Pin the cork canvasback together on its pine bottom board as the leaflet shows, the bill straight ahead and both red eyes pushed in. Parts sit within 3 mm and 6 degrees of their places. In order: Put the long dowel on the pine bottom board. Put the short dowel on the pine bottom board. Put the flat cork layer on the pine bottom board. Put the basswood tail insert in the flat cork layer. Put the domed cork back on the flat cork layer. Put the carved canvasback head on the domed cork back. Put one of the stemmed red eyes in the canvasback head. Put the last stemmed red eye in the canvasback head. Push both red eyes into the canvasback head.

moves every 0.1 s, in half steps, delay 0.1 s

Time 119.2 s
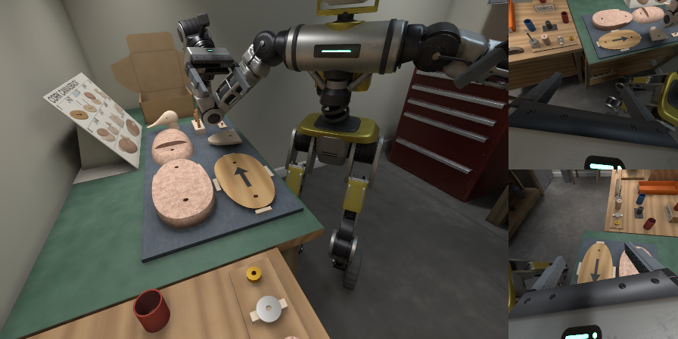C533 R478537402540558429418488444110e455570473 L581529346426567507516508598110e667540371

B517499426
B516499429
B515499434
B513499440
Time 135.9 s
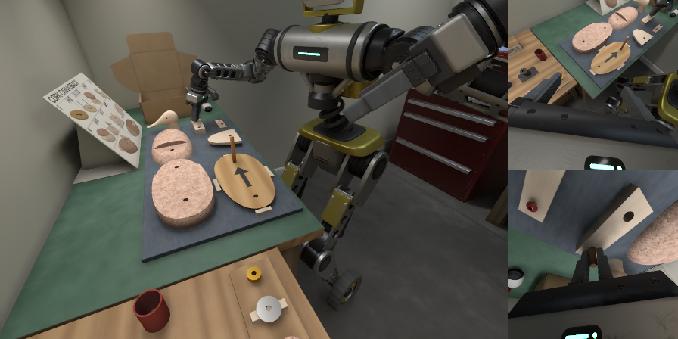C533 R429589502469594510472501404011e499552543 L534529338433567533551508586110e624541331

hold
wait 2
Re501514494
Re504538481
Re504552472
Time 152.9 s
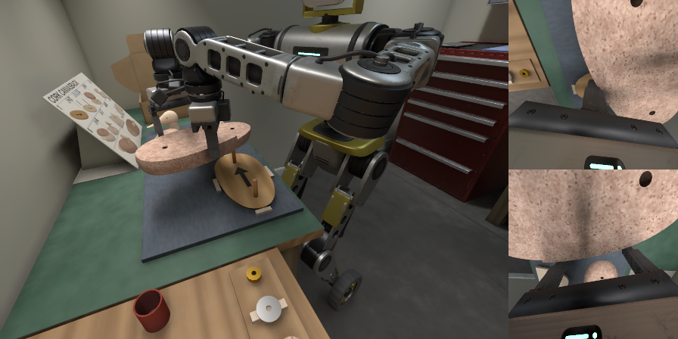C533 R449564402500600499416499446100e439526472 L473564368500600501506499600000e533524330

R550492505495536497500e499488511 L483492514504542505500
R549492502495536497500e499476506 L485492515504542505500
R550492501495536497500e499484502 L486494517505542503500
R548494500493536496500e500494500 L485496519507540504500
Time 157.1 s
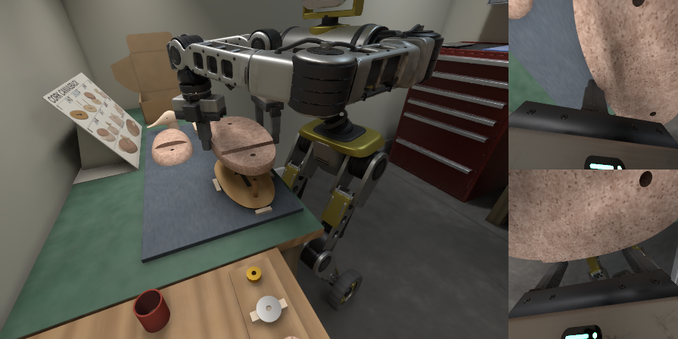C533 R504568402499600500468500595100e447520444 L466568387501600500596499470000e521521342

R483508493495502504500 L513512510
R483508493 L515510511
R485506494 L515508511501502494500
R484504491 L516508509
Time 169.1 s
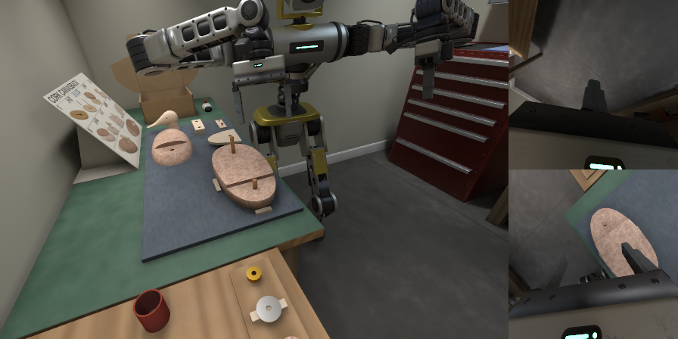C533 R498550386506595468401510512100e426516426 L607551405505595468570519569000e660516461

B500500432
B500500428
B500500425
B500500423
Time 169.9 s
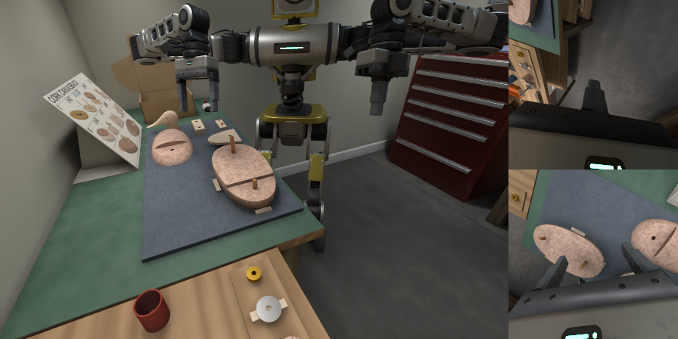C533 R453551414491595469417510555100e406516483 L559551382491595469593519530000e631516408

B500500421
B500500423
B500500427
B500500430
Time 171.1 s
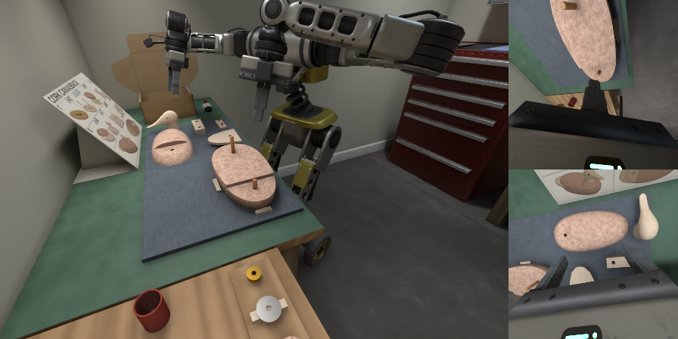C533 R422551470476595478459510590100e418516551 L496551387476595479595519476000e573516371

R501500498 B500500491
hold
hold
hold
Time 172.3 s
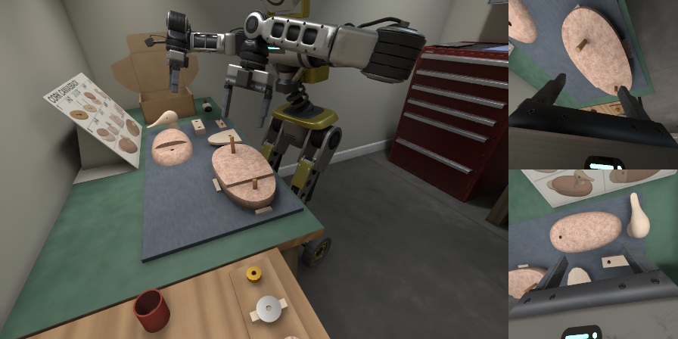C533 R422551473475595479461510591100e419516552 L486559406472594481585515449110e555518370

L464538588495536497500
L464538588492536498500e410510521
L466540589492534498500e408506529
L465538591495534497500
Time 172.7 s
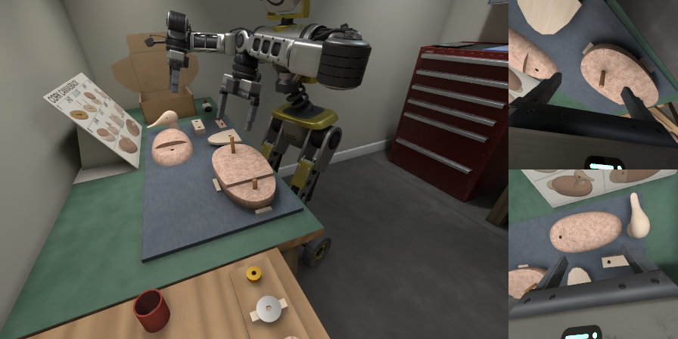C533 R422551473475595479461510591100e419516552 L477568426470594483569509428110e534520375

L463538590495536497500
L464538588493536496500
L467538587493534496500
L470536582494532499500
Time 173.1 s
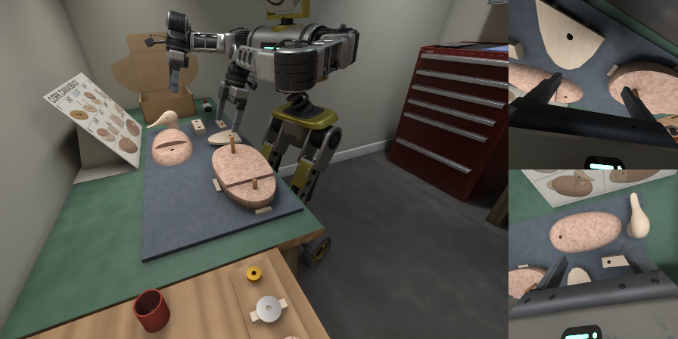C533 R422551473475595479461510591100e419516552 L469576446469594487547503412110e515524387

L472530571496528500500
L481520551498520499500
L490512531498512499500
L495506513
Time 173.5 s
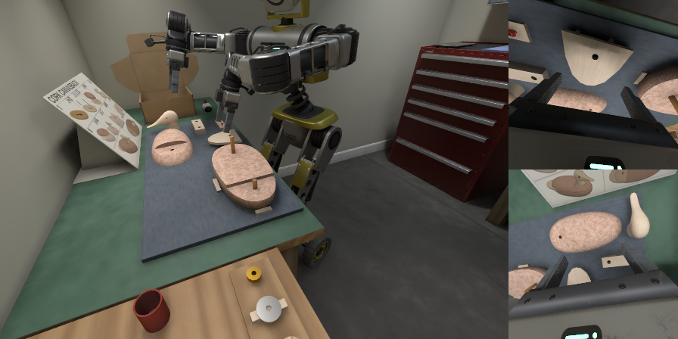C533 R422551473475595479461510591100e419516552 L465581457468594489532500405110e506526395

L498502503500502500500
hold
hold
L498506499
L495514497
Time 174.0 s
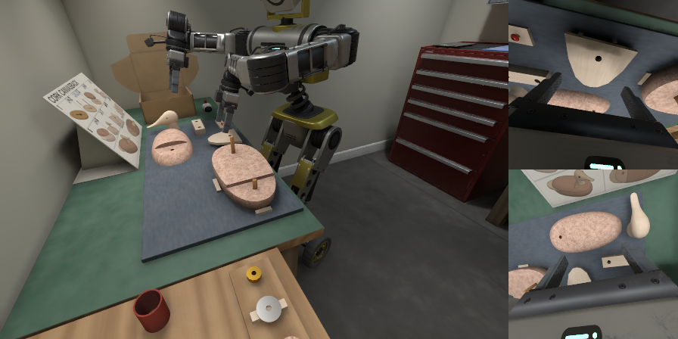C533 R422551473475595479461510591100e419516552 L464582458468594489531500405110e505526396

L490526494
L486534492
L487536495
L489534496
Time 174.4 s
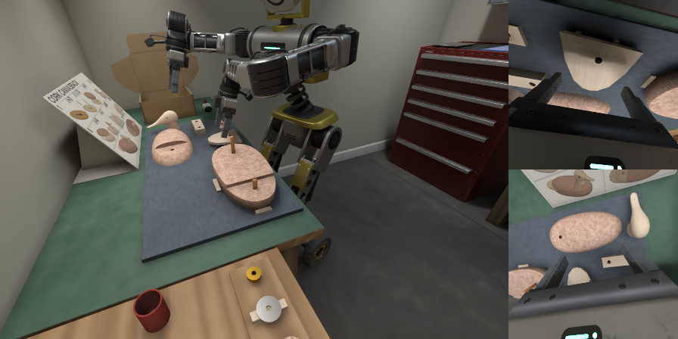C533 R422551473476595479461510591100e419516552 L462588456468594489532500405110e506529396

L489524499
L494516499
L498508499
hold
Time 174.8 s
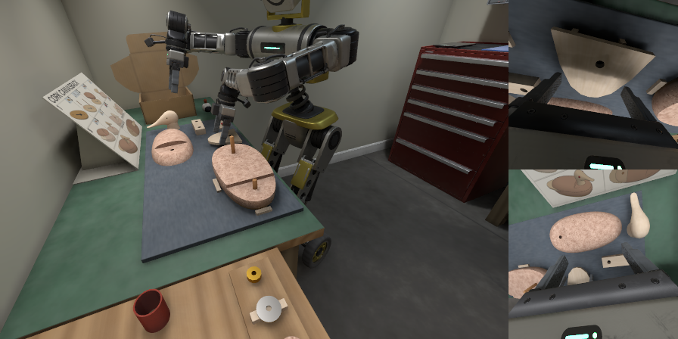C533 R422551473475595479461510591100e419516552 L460593456468594489532500405110e506531396

L500500500
L500500500500500500460
L500500500500500500460
L500500500500500500460
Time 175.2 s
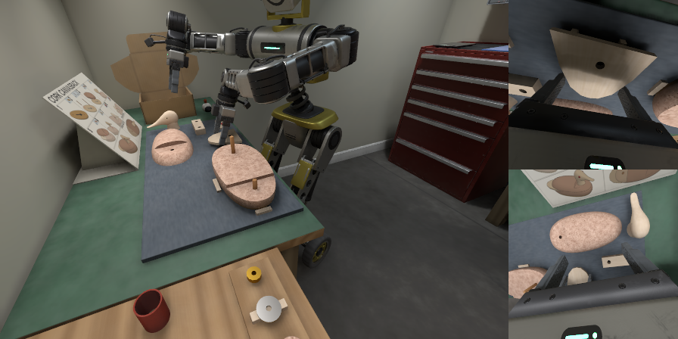C533 R422551473475595479461510591100e419516552 L460593456467594489532500405084e506531396

L502504501500500500460
L500502500500500500460
L500500500500500500460
L500498500500500500482
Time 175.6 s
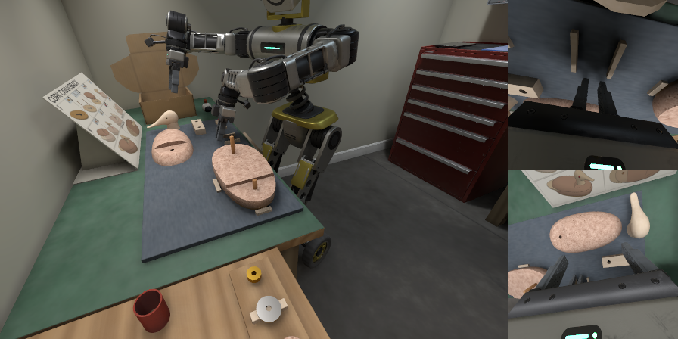C533 R422551473476595479461510591100e419516552 L460593456467594489531500405000e506532396

hold
hold
hold
hold
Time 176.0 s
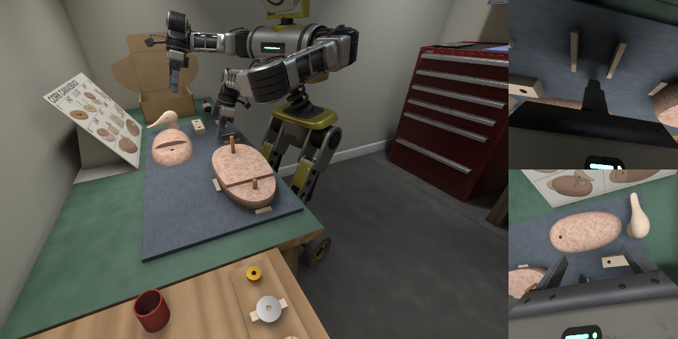C533 R422551473475595479461510591100e419516552 L460593456467594489531500405000e506531396

hold
hold
L500500500500500500540
L500500500500500500540
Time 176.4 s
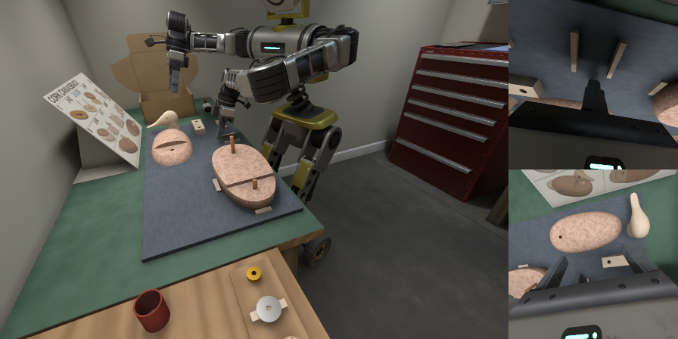C533 R422551473475595479461510591100e419516552 L460593456467594489531500405010e506531396

L500500500500500500540
L500500500500500500540
L500500500500500500540
L500500500500500500531
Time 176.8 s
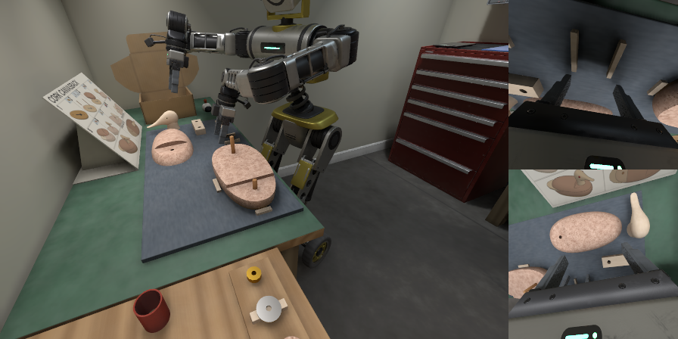C533 R422551473476595479461510591100e419516552 L460593456467594489531500405090e506531396

hold
hold
L502496501
L504486500
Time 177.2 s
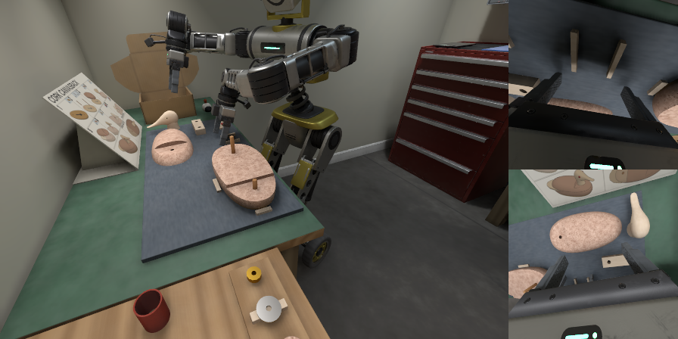C533 R422551473476595479461510591100e419516552 L460593456467594489531500405110e506531396

L510470503
L517454507
L518454505
L512466502
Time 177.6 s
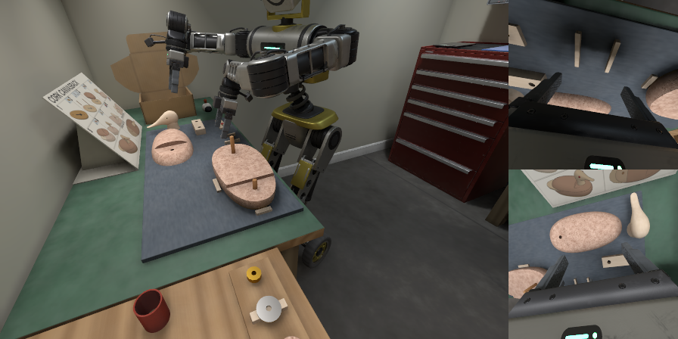C533 R422551473475595479461510591100e419516552 L463584457467594489531500405110e506527395

L506480501
L503492502
hold
hold
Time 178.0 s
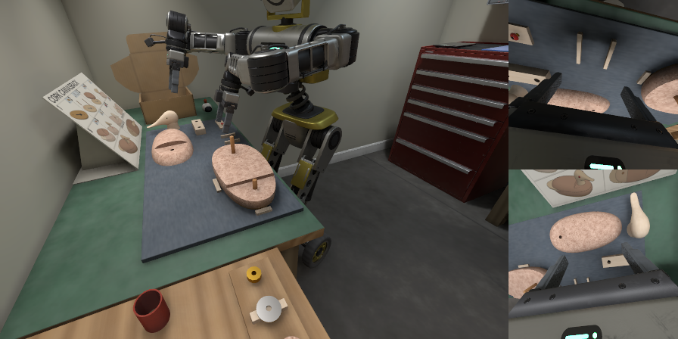C533 R422551473476595479461510591100e419516552 L464581457467594489531500405110e506525395

hold
B497500500
B492500500
B488500500
B491500500
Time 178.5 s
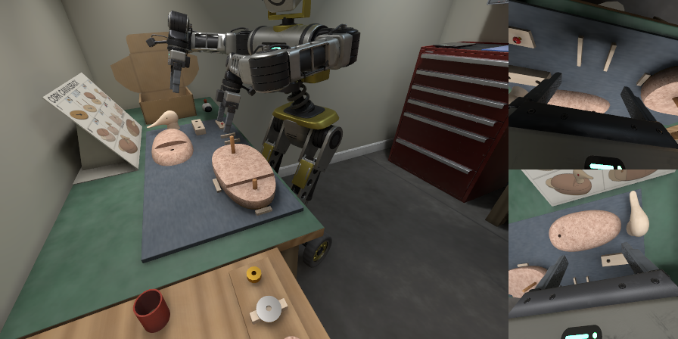C533 R424551475476595479461510591100e421516554 L467581459467594489531500405110e508525397

hold
hold
hold
hold
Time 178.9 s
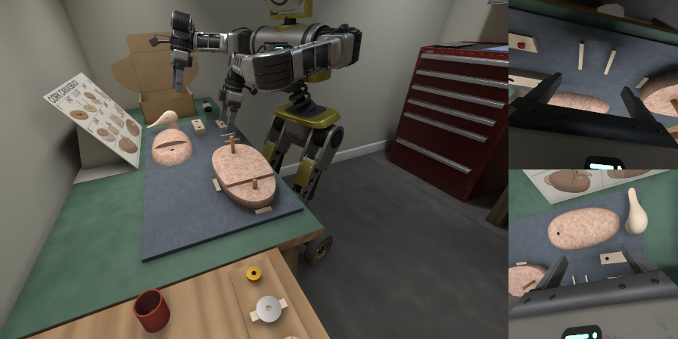C533 R425551475476595479461510591100e422516555 L467582460467594489531500405110e508525398

hold
hold
R500490500499500502500 L507498492501496498500
R500476500498500503500 L516494479504490497500
R499464497495500504500 L529490464507482495500
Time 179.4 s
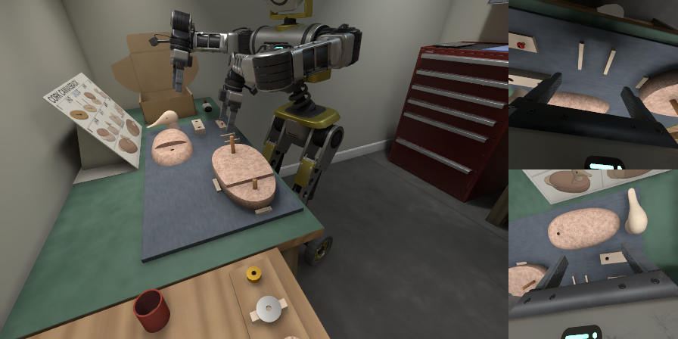C533 R425549475475594479461510591100e422515555 L468581459468594489534500406110e510525396

R499456497495500504500 L540486449509474491500
R498452499497500505500 L548486440510470490500
R498450499496500507500 L551484437510468490500
R498450499494500506500 L554484436510468490500
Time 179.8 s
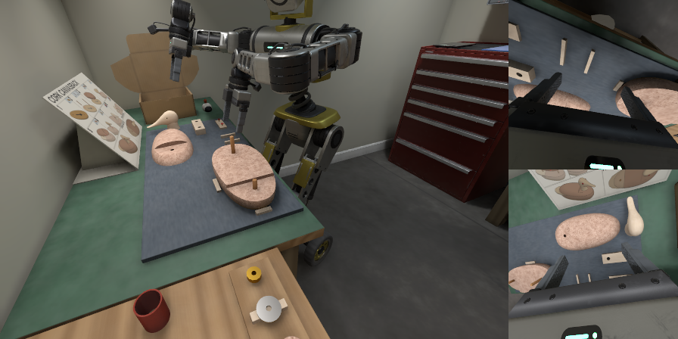C533 R425539475471593476460512591100e422512554 L478578447476597491552504415110e523525385

R498452499494500506500 L552484435510468490500
R498452499494500506500 L552486433510466490500
R498452499496500507500 L553490431509466491500
R499452497496500507500 L554494429506466494500
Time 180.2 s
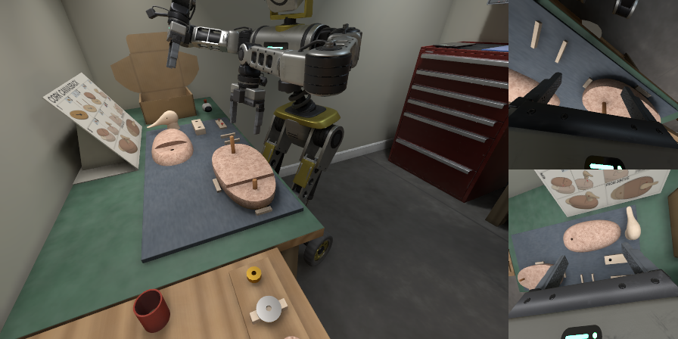C533 R424528475467590471460514590100e422508553 L490575433485599494572507431110e542524376

R499452497495500504500 L554498425505466496500
R498452499495500504500 L555502423505466496500
R498452499494500506500e505476498 L555504423502464497500
R500462500497500505500e506476501 L554504420501464498500
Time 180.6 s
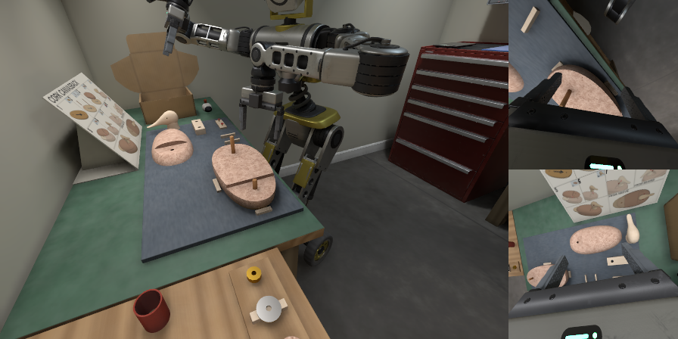C533 R424517474463587468459515590100e423503551 L502575416489599495588507453110e566524373

R500474500498500503500e504482500 L554506420500464500500
R498486499e503490499 L554506420500464500500
L554506420501466498500
R500500500 L555508423501466498500
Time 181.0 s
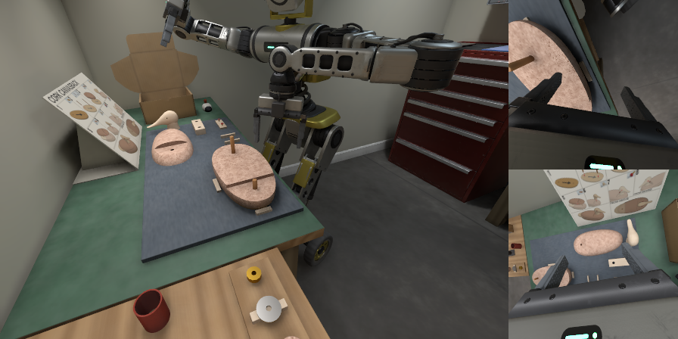C533 R424512474461586467458516590100e424501551 L515576398491599493598507479110e589523377

L555510427501464498500
L557516436501464498500
L558522441501464498500
L561526449503464499500
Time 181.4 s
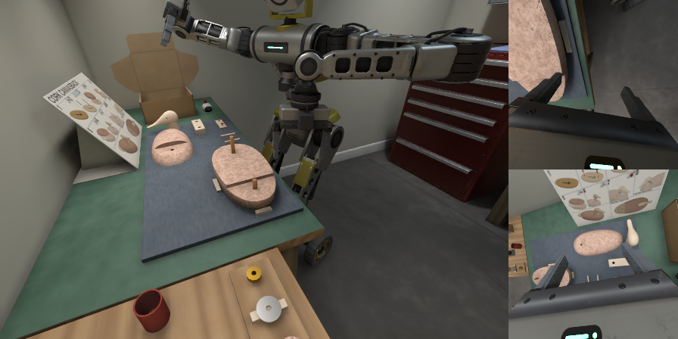C533 R424512474461586467458516590100e424501551 L527579383494600492600506506110e604522384

L560530458502464501500
L562536464501464498500
L562538466503466499500
L562540468503466499500
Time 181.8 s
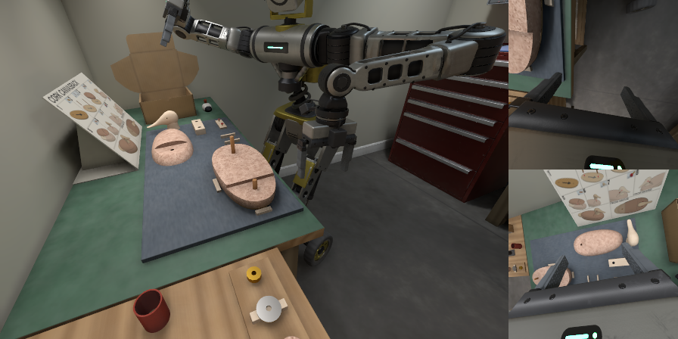C533 R424512474461586467458516590100e424501551 L541586374497600493594505533110e614520392

L560544472503464499500
L550552476503464499500
L543562481503464499500e509502508
L533572486504466500500e498510495
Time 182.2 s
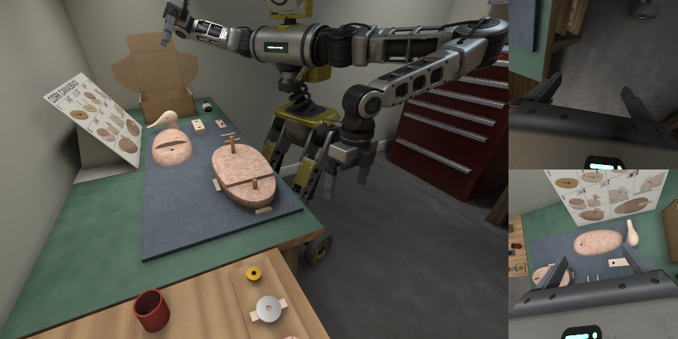C533 R424512474461586467458516590100e424501551 L553597368499600495581504558110e618519395

L523578492504468500500
L516580495504470500500
L514576499505474498500
L509554500503480499500
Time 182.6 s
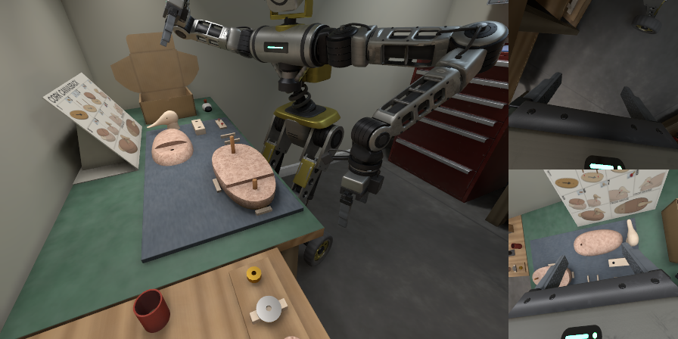C533 R424512474461586467458516590100e424501551 L559614367500600499565501576110e614521391

L504534500500488500500
L503516499500494500500
hold
hold
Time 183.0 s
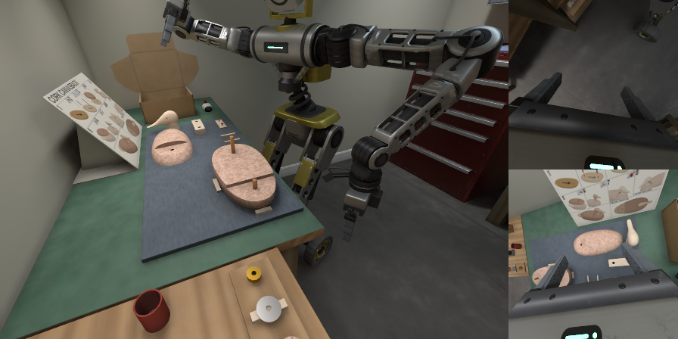C533 R424512474461586467458516590100e424501551 L560621367500600500558500581110e612522390

hold
R500506500 L500506500
R500516500e500516500 L500516500e500516500
R500528500e500530500 L500526500e502530501
R500536500e500538500 L500534500e502538501
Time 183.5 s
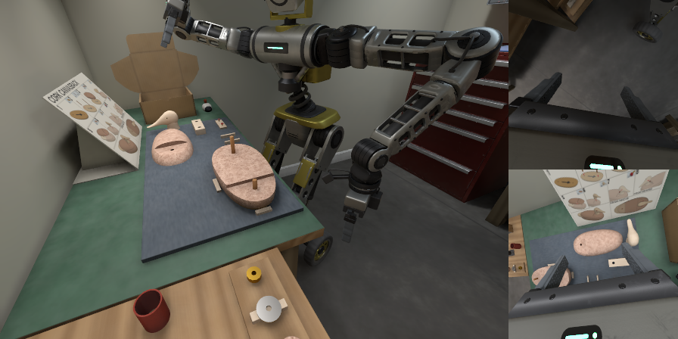C533 R424515474461586467459516590100e424504551 L560624367500600500559500581110e612526390

R500544500e501542503 L500544500e498542499
R500552500e500548504 L500554500e495546497
R500550500e499548502 L500552500e497546498
R500544500e500544500 L500542500e500544500
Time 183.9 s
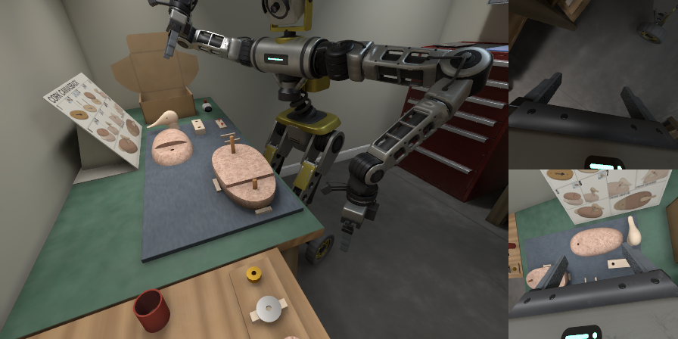C533 R424526474461586467458516590100e424514552 L560634367500600500559500581110e611536389

R500544500e500544500 L500542500e500544500
R500542500e500544500 L500544500e500544500
R500546500e499544502 L498546499e498546499
R500542500e500542500 L500542500e500542500
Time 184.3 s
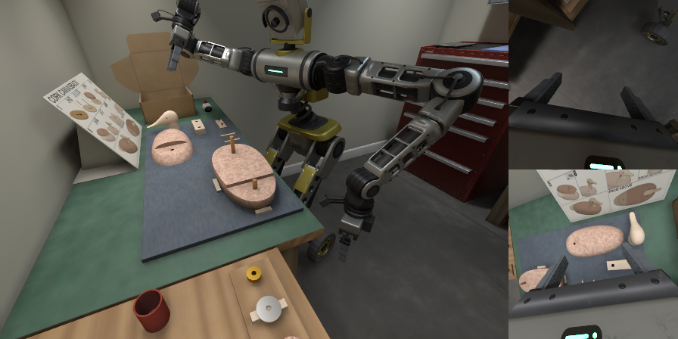C533 R424535474461586467458516590100e424524552 L559644367500600500559500581110e611546389

R500540500e500540500 L500538500e500540500
R500540500e500540500 L502540501e500540500
R500540500e500540500 L500540500e500540500
R500538500e500540500 L500540500e500540500
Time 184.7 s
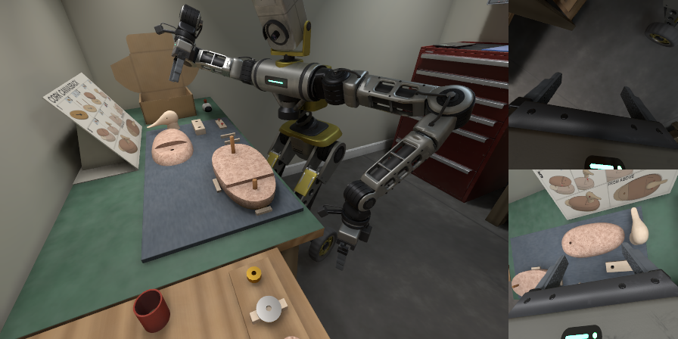C533 R424545474461586467458516590100e424533552 L560653367500600500559500581110e611554389

R500540500e500540500 L500540500e500542500
R500540500e500542500 L500540500e502542501
R500542500e500542500 L500540500e500542500
R500542500e500542500 L500542500e500542500
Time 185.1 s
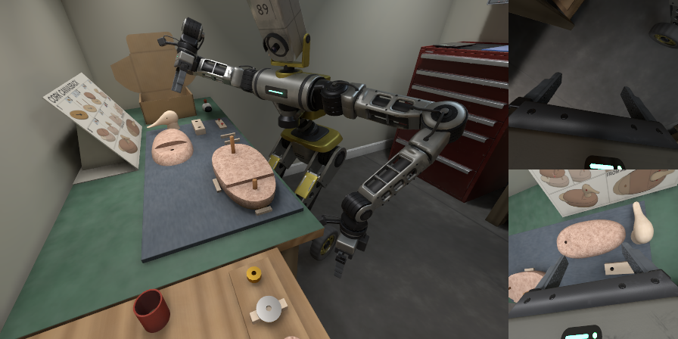C533 R424554474461586467458516590100e424542552 L560662367500600500559500581110e612564389

R500536500e501540498 L500538500e502542501
R500526500e500534496 L500528500e506538506
R500516500e499522497 L500514500e504522505
L500504500
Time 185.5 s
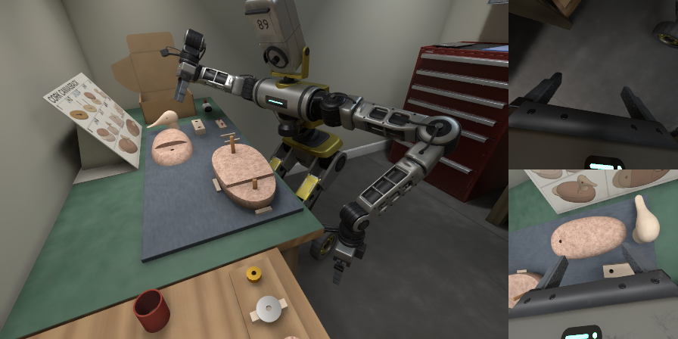C533 R424561474461586467458516590100e424550551 L560669367500600500558500581110e612571390

hold
hold
hold
L492506509502500501500
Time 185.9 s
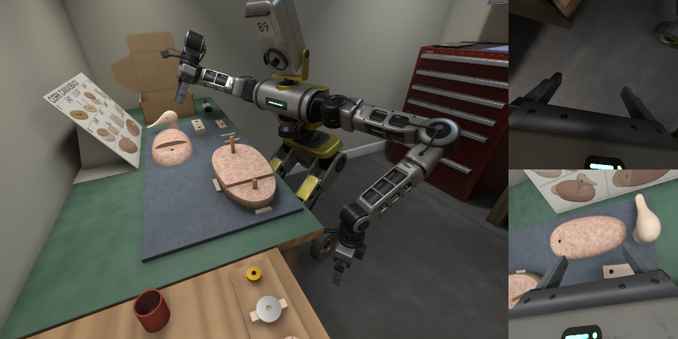C533 R424561474461586467458516590100e424550551 L560670367500600500559500581110e612571390

L482510520503500504500
L469516535504500505500
L457520547506500506500
L451524555505500507500
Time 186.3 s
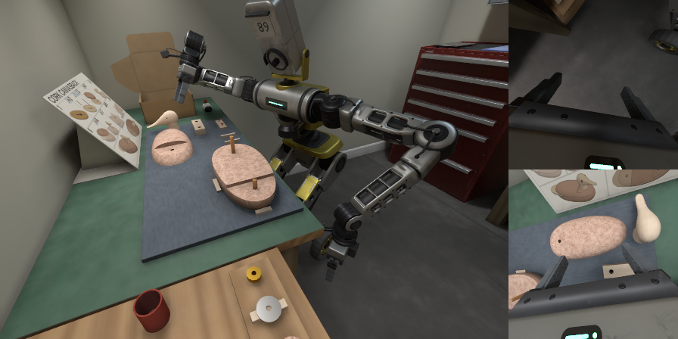C533 R424561474461586467458516590100e424550551 L553673374497600503559500581110e609573388

L450524557505500507500
L452524558507500508500
L452524558507500508500
L451524555505500507500
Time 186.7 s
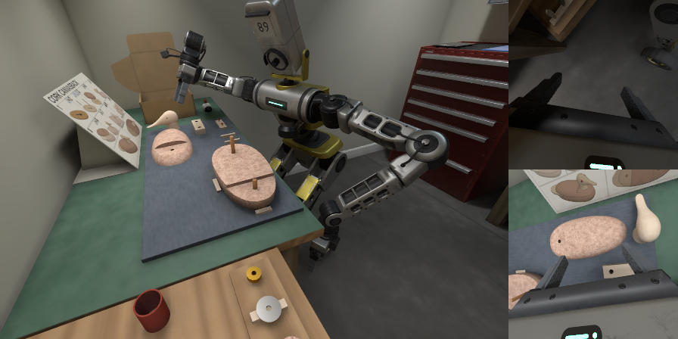C533 R424561474461586467458516590100e424550551 L542678387490599507559500581110e602577383

L455522552505500507500
L466516540503500506500
L477510524503500504500
L489506512
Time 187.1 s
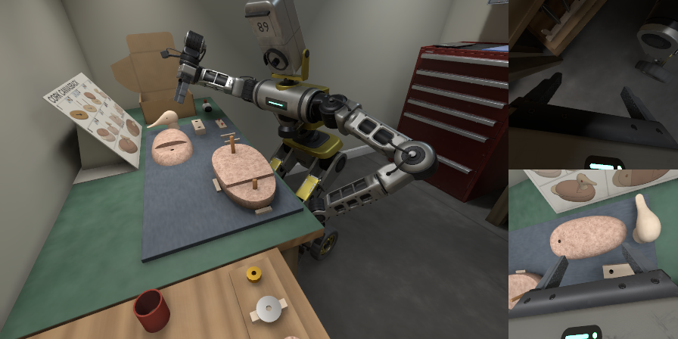C533 R424561474461586467458516590100e424550551 L534682395486599510558500581110e596582381

hold
hold
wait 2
Le507506504
Le513516510
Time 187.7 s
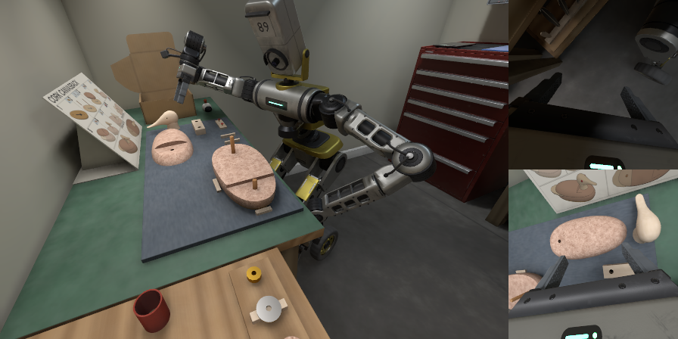C533 R424561474461586467458516590100e424550551 L533682396486599510558500581110e597583381

L500500500
Le513514510
Le515520513
hold
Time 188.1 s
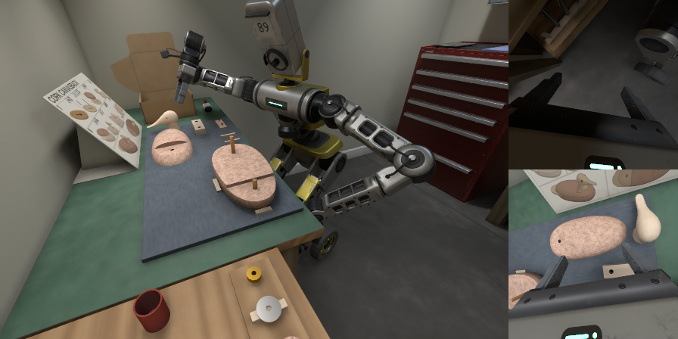C533 R424561474461586467458516590100e424550551 L533682396486599510558500581110e600586384

Le510516510
Le514518512
Le514516512
Le511518513
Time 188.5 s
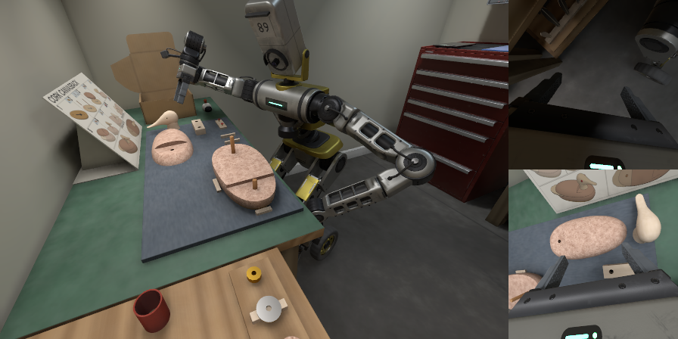C533 R424561474461586467458516590100e424550551 L533682396486599510558500581110e602590386

Le513518514
Le514522517
Le514524519
Le514524519
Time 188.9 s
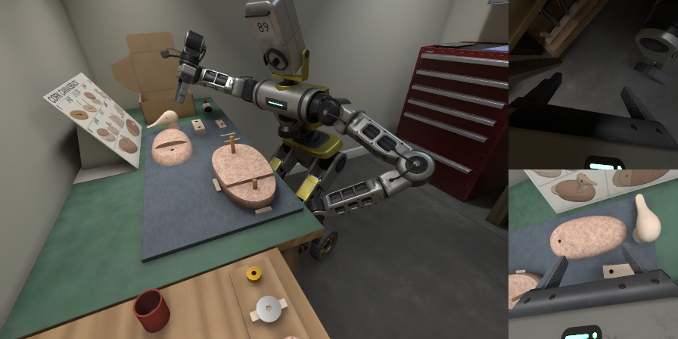C533 R424561474461586467458516590100e424550551 L533682396486599510558500581110e605594390

Le515528522
L500500500500502500500e515532527
L500500500e514538533
L500500500500500500500e513542537
